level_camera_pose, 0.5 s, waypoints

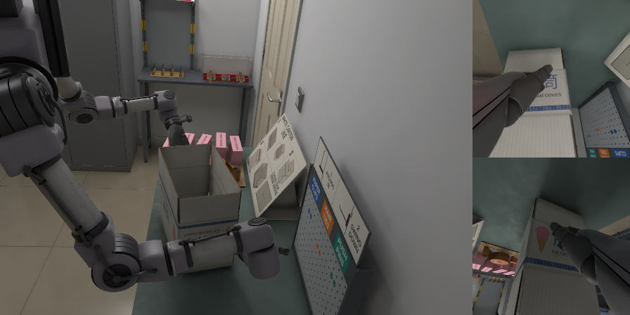R 53 717 789, -17 -15 97, -42 90 7, 25, tips 56 104 74, 30 143 97, 5 144 112, -20 143 100, -44 120 88. L -87 716 1163, 71 -16 -68, 17 -91 39, 26, tips 56 -104 74, 30 -141 100, 5 -149 107, -20 -141 102, -44 -120 88. Base. Camera 1803, 4 53 84, 100 -8 0
R513679447483485597458590507025t500500500i500500500m500500500r500500500l500500500 L478679541571484432517409539026t500500500i500500500m500500500r500500500l500500500 B500500500

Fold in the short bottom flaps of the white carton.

R514679447483484597458590507029i500500499m500509490r499502498l499502497 L478679541572483432516410539028t500499500i500497496m500495495r500496496l499498497 B497502500
